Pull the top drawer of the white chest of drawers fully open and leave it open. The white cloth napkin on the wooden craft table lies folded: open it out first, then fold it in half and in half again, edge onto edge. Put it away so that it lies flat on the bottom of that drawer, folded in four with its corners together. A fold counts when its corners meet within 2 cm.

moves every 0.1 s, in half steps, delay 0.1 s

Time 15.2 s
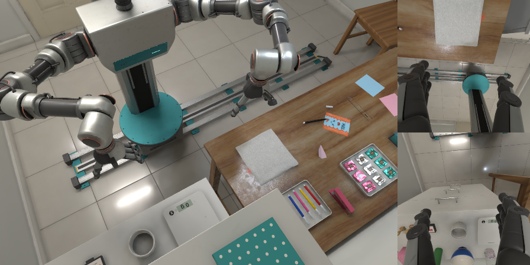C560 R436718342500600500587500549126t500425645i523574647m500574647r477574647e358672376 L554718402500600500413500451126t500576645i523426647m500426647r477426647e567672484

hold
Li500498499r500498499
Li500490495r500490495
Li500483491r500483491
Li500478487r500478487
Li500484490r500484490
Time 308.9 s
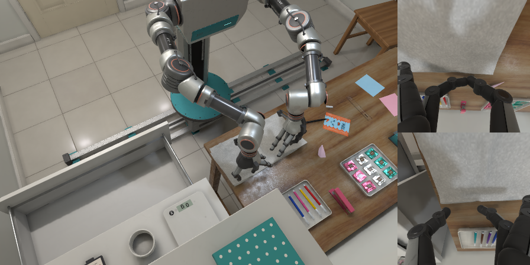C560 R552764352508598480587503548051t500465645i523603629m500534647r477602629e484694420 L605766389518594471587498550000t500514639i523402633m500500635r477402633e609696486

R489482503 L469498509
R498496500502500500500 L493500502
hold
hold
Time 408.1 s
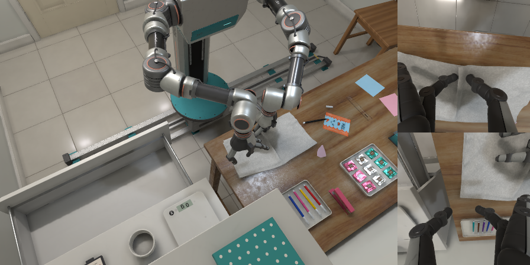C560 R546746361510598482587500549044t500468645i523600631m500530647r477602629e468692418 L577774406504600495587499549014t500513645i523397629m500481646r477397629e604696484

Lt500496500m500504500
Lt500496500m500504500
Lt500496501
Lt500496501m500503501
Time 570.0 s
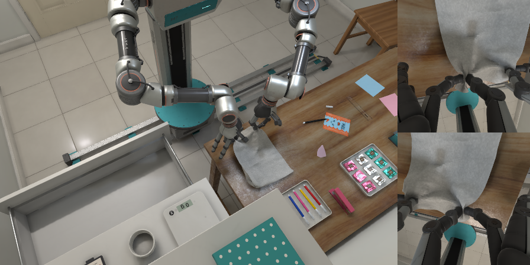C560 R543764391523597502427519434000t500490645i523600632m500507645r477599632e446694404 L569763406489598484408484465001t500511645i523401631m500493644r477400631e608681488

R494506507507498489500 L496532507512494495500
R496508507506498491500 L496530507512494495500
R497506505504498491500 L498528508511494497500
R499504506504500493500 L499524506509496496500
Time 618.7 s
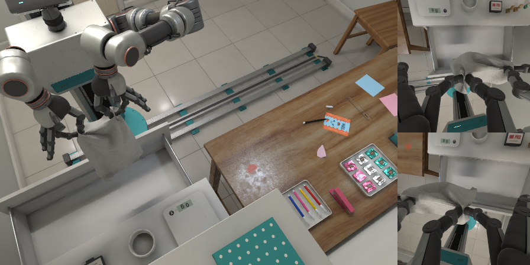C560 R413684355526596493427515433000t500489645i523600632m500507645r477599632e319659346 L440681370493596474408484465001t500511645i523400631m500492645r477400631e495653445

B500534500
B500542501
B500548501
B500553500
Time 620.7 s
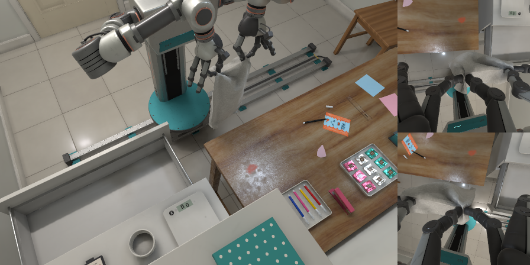C560 R519684415526596493427514433000t500489645i523600632m500507645r477599632e425659405 L546681430493596474408483464001t500511645i523400631m500492645r477400631e600653504

B500519500
B500511500
hold
hold
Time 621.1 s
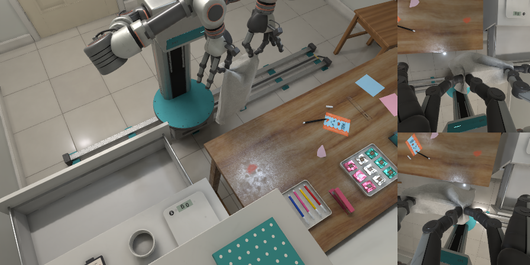C560 R527684419526596493427514433000t500489645i523600632m500507645r477599632e432659409 L554681434493596474408483464001t500511645i523400631m500492645r477400631e608653508

hold
hold
hold
hold
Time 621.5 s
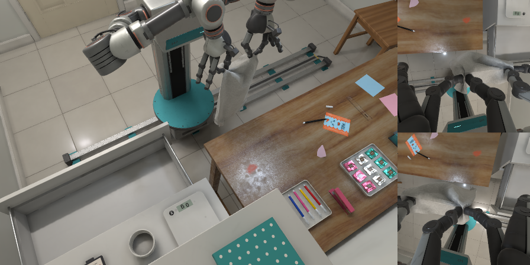C560 R526684418526596493427515433000t500489645i523600632m500507645r477599632e432659409 L553681433493596474408484464001t500511645i523400631m500492645r477400631e608653508

hold
hold
hold
hold
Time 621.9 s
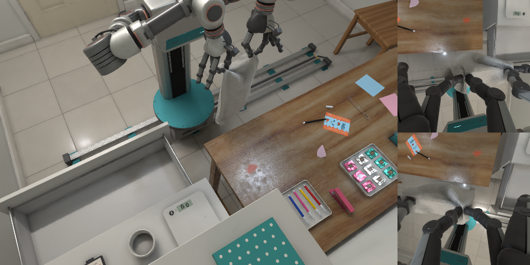C560 R526684418526596493427515433000t500489645i523600632m500507645r477599632e432659409 L553681433493596474408484464001t500511645i523400631m500492645r477400631e608653508

R501524502504500501500 L501526502502500500500
R501552502505500503500 L501552502505500503500
R504570501507500504500 L504570501509500506500
R503576503509500504500 L506576501509500506500
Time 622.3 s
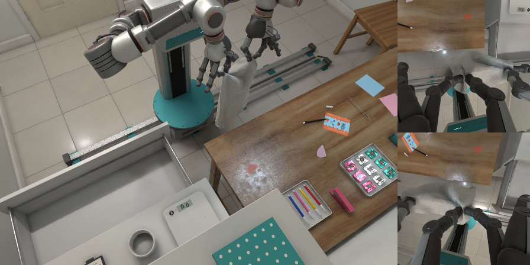C560 R527691419525597495427515433000t500489645i523600632m500507645r477599632e432662408 L553689434491597477408483464001t500511645i523400631m500492645r477400631e610655508

R503578505509500504500 L503580505509500504500
R502578507509500504500 L502580507509500504500
R501580504507500504500 L503578503507500506500e517538496
R501580502507500504500 L504578501505500503500e517536498
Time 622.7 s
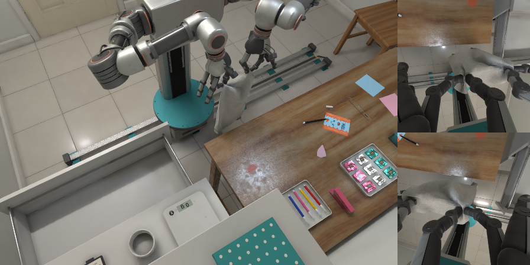C560 R527709420521598502426517434000t500489645i523600632m500507645r477599632e433670404 L554706435487598483409482463001t500511645i523400631m500492645r477400631e614665506

R501580502505500503500 L501580502505500503500e514538495
R501580502505502503500 L501580502505502503500
R501578502 L501580502505502503500
R500578498504500501500e498538491 L502578500503500503500
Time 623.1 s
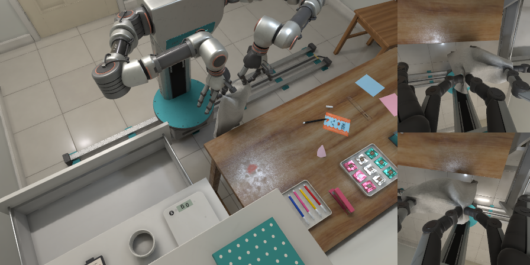C560 R527724421519598506426518435000t500489645i523600632m500507645r477599632e433680402 L554722435485598487409481463001t500511645i523400631m500492645r477400631e617673505

R500578498e498534493 L500578498
R501578494502500500500 L501578494502500500500
R508576485500500500500 L508574485500500500500
R514570475497500497500 L515570473499500498500
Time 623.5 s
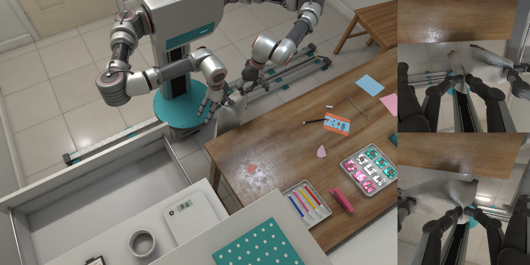C560 R528744420518598508426519436000t500489645i523600632m500507645r477599632e433688400 L554741435484598489409481462001t500511645i523400631m500492645r477400631e619682503

R523556458493500496500 L525556459493500496500
R528542445491500496500 L530542446489498495500
R534528438487500493500 L534526438487498493500
R537516435485502492500 L535516434487500493500e486502482
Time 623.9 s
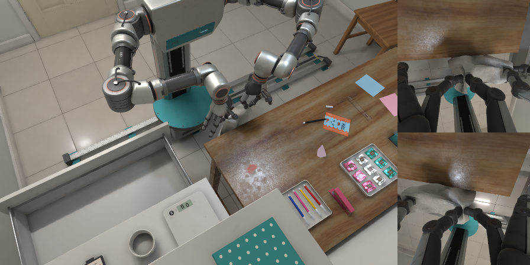C560 R533755410520598503426517435000t500489645i523600632m500507645r477599632e436696399 L560752425486598484409481463001t500511645i523400631m500492645r477400631e619689501

R538508431485502492500 L537508433485500492500
R538504431485500492500e522500501 L538502431485500492500
R538500431485500492500 L538500431485498492500
R538496429485502492500 L536498431485498492500
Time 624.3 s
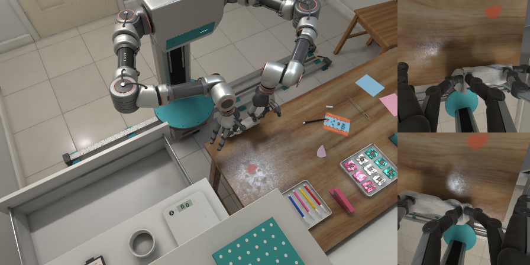C560 R541757397525597495427515434000t500489645i523600632m500507645r477599632e441698399 L568754412491597476408483465001t500511645i523400631m500492645r477400631e615690496

R538494431485502492500 L536496431486500490500
R538492431485502492500 L538494431486500490500
R538492431485502492500e528498505 L538492431485498492500
R538490429483502492500 L538492431485498492500
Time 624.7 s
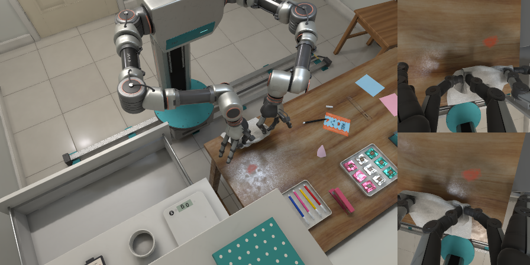C560 R550756380530594484427512433000t500489645i523600632m500507645r477599632e447699400 L577754395498594466407486466001t500511645i523400631m500492645r477400631e611692491

R537488433483502492500 L535490432483498492500
R537486435483502492500 L533486434484498490500
R533488442485502492500 L529486441486498490500
R528488451487502493500 L527488451487498493500
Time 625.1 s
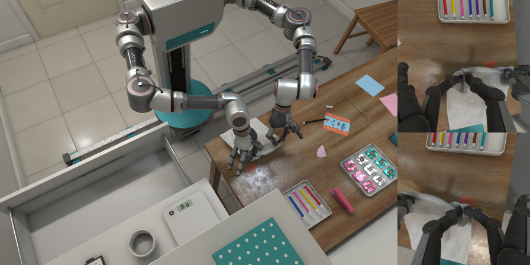C560 R558754365535590473427508433000t500489645i523600632m500507645r477599632e454700401 L585752380504590456407488466001t500511645i523400631m500492645r477400631e605694486

R522490460489502493500e519498505 L522492460489500495500
R515492471491502496500 L516494469491500496500
R508494483 L508494483
hold
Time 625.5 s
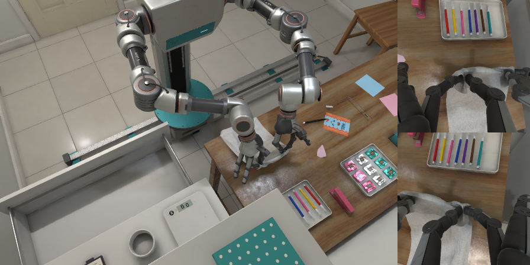C560 R563753357537587467426506433000t500489645i523600632m500507645r477599632e459700403 L590750372507587451406489467001t500511645i523400631m500492645r477400631e601695482

hold
L500500500
hold
hold
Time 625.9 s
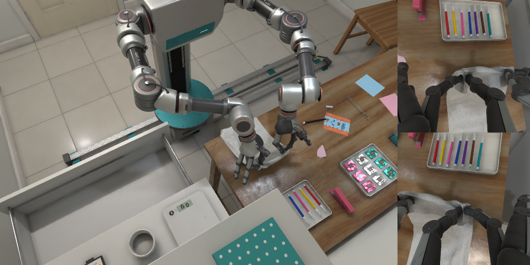C560 R563753357538586467426506433000t500489645i523600632m500507645r477599632e459700403 L590750372508586450406489467001t500511645i523400631m500492645r477400631e601695482

L498500500
L496500499
hold
hold
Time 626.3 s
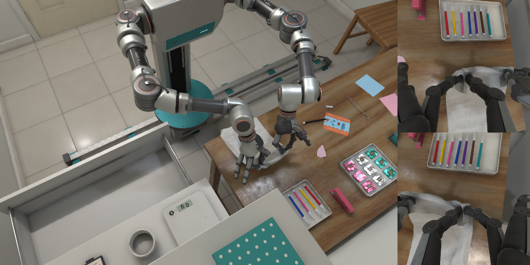C560 R563753357538586467426506433000t500489645i523600632m500507645r477599632e459700403 L589750372508586450406489467001t500511645i523400631m500492645r477400631e601695482

hold
R504500491499500498500 L504500491499500498500
R508500483497500497500 L508500483497500497500
R505500487 L507500487
R501500494498500500500 L503500497498498500500
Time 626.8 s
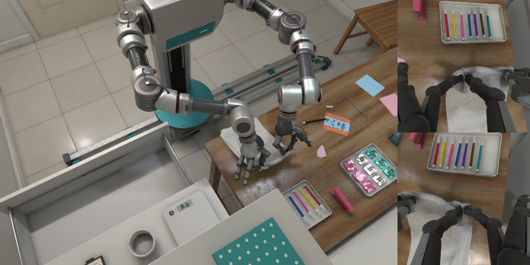C560 R564753355539586466426507433000t500489645i523600632m500507645r477599632e460701403 L590750370509586449406490467001t500511645i523400631m500492645r477400631e599695481

L500500500
hold
hold
hold
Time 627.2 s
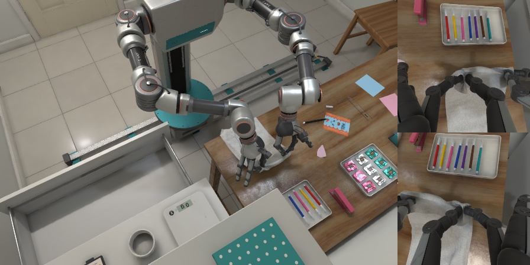C560 R564752355539585465426506433000t500489645i523600632m500507645r477599632e460701403 L591750369509585449407490466001t500511645i523400631m500492645r477400631e599695481

R500500498 L502500499
R507498489496500499500 L507498489497500497500
R514496479495502497500 L512496478495500497500
R515496471495502497500 L515496471495500497500
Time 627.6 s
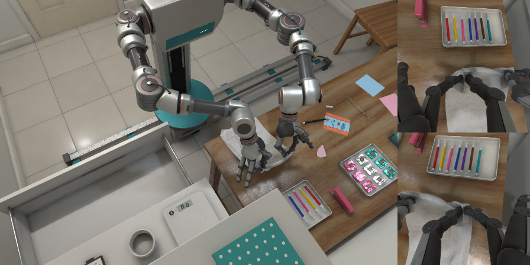C560 R565752354539585464426506433000t500489645i523600632m500507645r477599632e461701403 L591750368510585448406490466001t500511645i523400631m500492645r477400631e598696481

R515496471493500496500 L514498470493500496500
R515496473493500496500 L515496473493498496500
R514496477493502496500 L512494476493498496500
R508498485 L508498485
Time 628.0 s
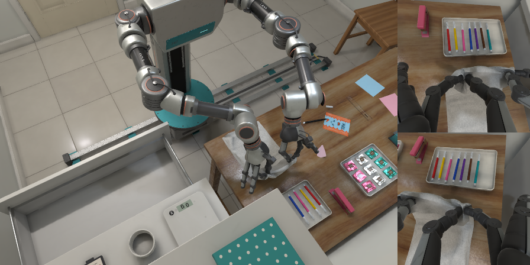C560 R569751347542582460426505433000t500489645i523600632m500507645r477599632e465702405 L595749361513582444406491466001t500511645i523400631m500492645r477400631e594698477

hold
hold
hold
hold
R489498520505498503500 L491498520505500503500
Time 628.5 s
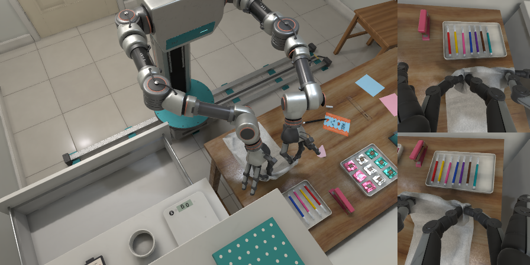C560 R569751345542581458425504433000t500489645i523600632m500507645r477599632e467703406 L596749360513581443406491466001t500511645i523400631m500492645r477400631e592698476

R478496540511498507500 L480496540510498509500
R473494549515498508500e469478490 L473492549514498512500
R473494551515498508500e473478491 L471494551514498512500
R472496549515498508500e475482492 L473496551514498510500
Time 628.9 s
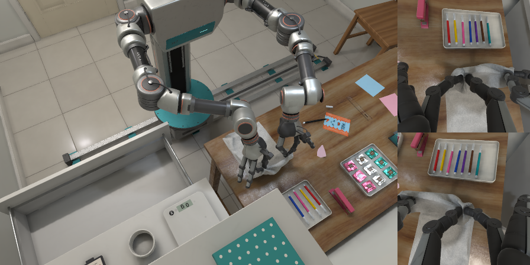C560 R565750354539585465426506433000t500489645i523600632m500507645r477599632e462700404 L591748369509585449407488464001t500511645i523400631m500492645r477400631e597695480

R473496549517498508500 L473496549514500510500e523486516
R473494551515498508500 L473494549514500510500e521484515
R473496551515498508500 L472496553514498510500e521488515
R473506551515498506500 L472504553514498510500e520492517
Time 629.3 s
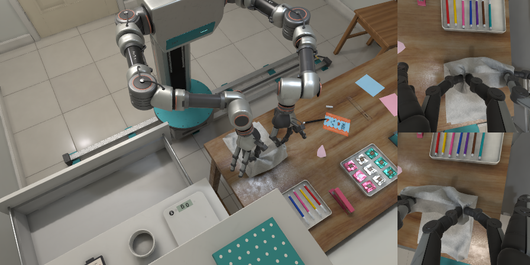C560 R558749365534590474427509433000t500489645i523600632m500507645r477599632e456696402 L585747380504590457409485462001t500511645i523400631m500492645r477400631e603692484

R474510547515498506500 L475510550514498512500
R476518548515498508500 L476518548514498510500
R478522546513498507500 L476524546514498510500
R479526544511500507500 L477526544512498509500
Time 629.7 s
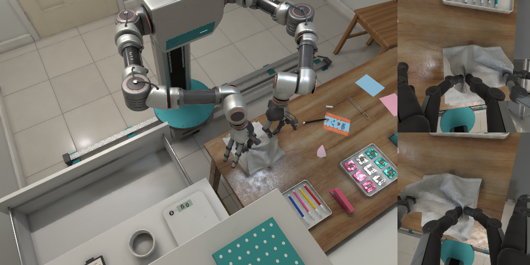C560 R553752376530594484427512433000t500489645i523600632m500507645r477599632e451697401 L579750391498594466411483458001t500511645i523400631m500492645r477400631e608691488

R480528540511500505500 L480526540511498507500
R484524533509498504500 L484524533509498504500
R487518526507498504500 L489518526507498504500
R494510515505500503500 L494510515
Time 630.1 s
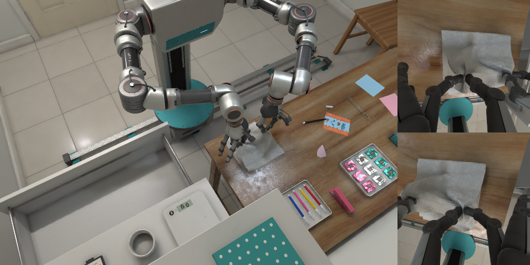C560 R548758384527596491427514433000t500489645i523600632m500507645r477599632e448699400 L575755399494596472412482455001t500511645i523400631m500492645r477400631e611693491

L497504503501500502500
R500500500
L500500500
hold
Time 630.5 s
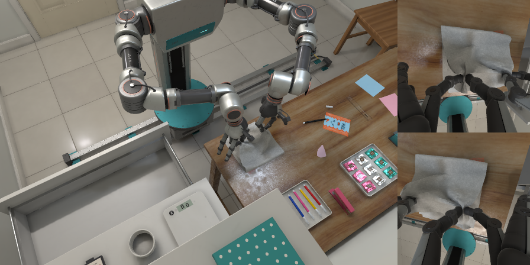C560 R548758385526596492427515434000t500489645i523600632m500507645r477599632e448700400 L574756400493596474413481455001t500511645i523400631m500492645r477400631e611694492

L500502502
R492506506502500500500 L492510508504502501500
R484510515506500501500 L482518514505502503500
R481514518507500504500 L477524519505500503500
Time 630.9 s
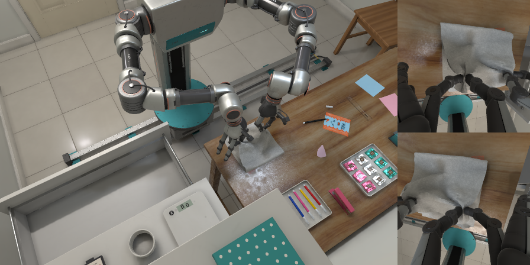C560 R547759386526596493426515434000t500489645i523600632m500507645r477599632e447700400 L573758401492597475413481455001t500511645i523400631m500492645r477400631e611695492

R479514518507500504500 L479526519507500504500
R480516516505500503500 L481526518507500504500
R482518514505498503500 L480528516505500503500
R485518513505498503500 L482528514505500503500
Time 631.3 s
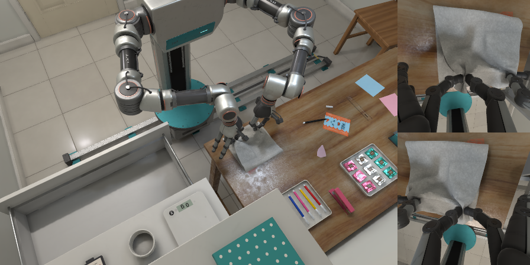C560 R542763390523597498426516434000t500489645i523600632m500507645r477599632e444701400 L568763405489597480413481454001t500511645i523400631m500492645r477400631e611697491

R487514511505500503500e492498498 L487524511
R492508506 L494514507502500500500
hold
hold
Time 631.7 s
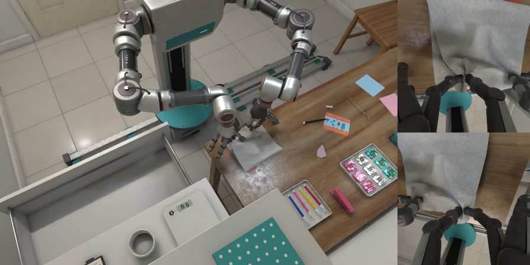C560 R540765392521598501426517435000t500489645i523600632m500507645r477599632e442702399 L566767407488598482413481454001t500511645i523400631m500492645r477400631e611700491

hold
Lr500509507
Lr500517512
Lr500514510
Lr500519511
Lr500514507
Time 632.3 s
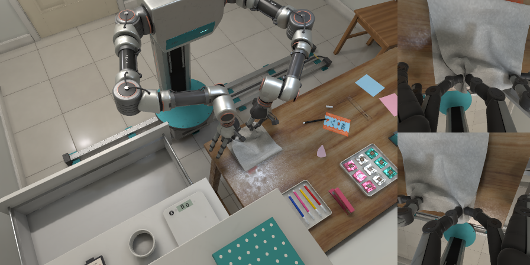C560 R540765392521598501426517435000t500489645i523600632m500507645r477599632e442702399 L566767407488598482413481454001t500511645i523400631m500492645r477412641e611700491

Lr500512505
Lr500508503
Lr500507502
Lr500508502
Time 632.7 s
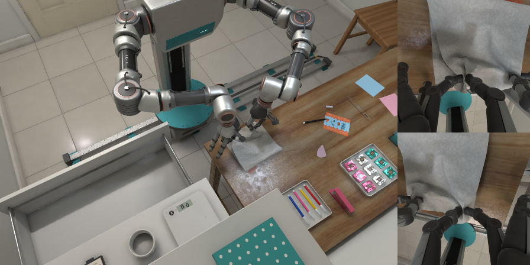C560 R540765392521598501426517435000t500489645i523600632m500507645r477599632e442702399 L566767407488598482413481454001t500511645i523400631m500492645r477427648e611700491

Lr500507501
Lr500507501
Lr500507500
Lr500498497
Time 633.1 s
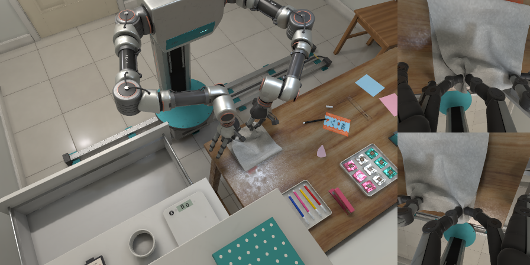C560 R540765392521598501426517435000t500489645i523600632m500507645r477599632e442702399 L566767407488598482413481454001t500511645i523400631m500492645r477436649e611700491

Lr500509500
Lr500510500
Lr500513501
Lr500511500
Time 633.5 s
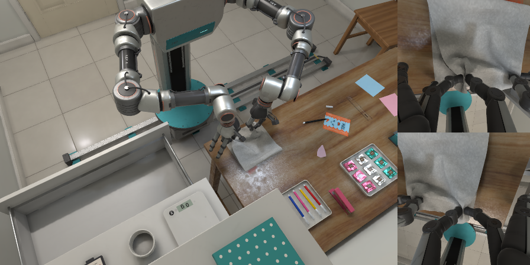C560 R540765392521598501426517435000t500489645i523600632m500507645r477599632e442702399 L566767407488598482413481454001t500511645i523400631m500492645r477443649e611700491

Lr500509499
Lr500508498
Lr500507498
Lr500505498
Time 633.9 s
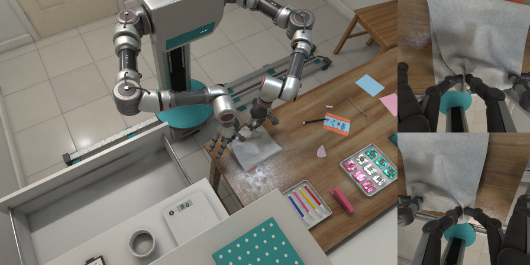C560 R540765392521598501426517435000t500489645i523600632m500507645r477599632e442702399 L566767407488598482413481454001t500511645i523400631m500492645r477456648e611700491

hold
hold
R500504500 L498506500
L498510500
R500504500 L499512498
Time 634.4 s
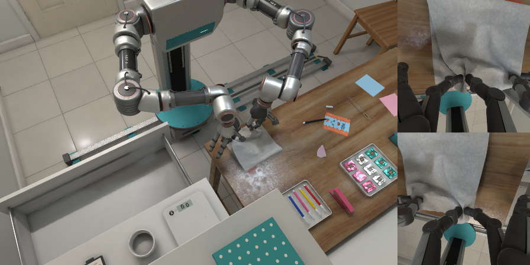C560 R540765392521598501426517435000t500489645i523600632m500507645r477599632e442702399 L566768407488598482413481454001t500511645i523400631m500492645r477461646e611700491

R500504500 L500510498
R500506500 L500510500
R500506500 L500510500
hold
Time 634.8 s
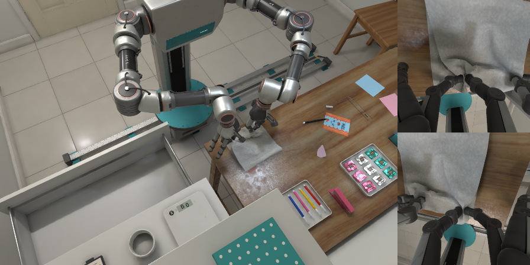C560 R540766392521598501426517435000t500489645i523600632m500507645r477599632e442702399 L566770407488598482413481454001t500511645i523400631m500492645r477461646e611701491

hold
R502500500 L502500500
R503500503 L504500501
R505500503 L506500501
